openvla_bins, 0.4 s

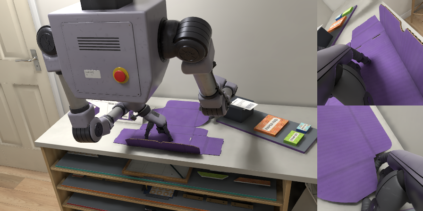R 254 61 1590, 13 95 29, -23 -25 94, 27, tips 15 18 108, 24 75 110, 5 43 74, -11 40 66, -27 37 59. L 3 152 1462, 8 89 46, -99 1 16, 73, tips 15 13 122, 26 -107 124, 5 -44 74, -11 -40 66, -27 -37 60. Base. Camera 829, -9 -88 -47

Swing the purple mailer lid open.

119 103 99 140 111 148 70 128 128 128 128 128 128 128 128 128 128 128 128 128 128 128 128 128 128 128 128 128 156 128 128 128 128 128 128 128 128 128 128 128 128 128 128 128 128 128 128
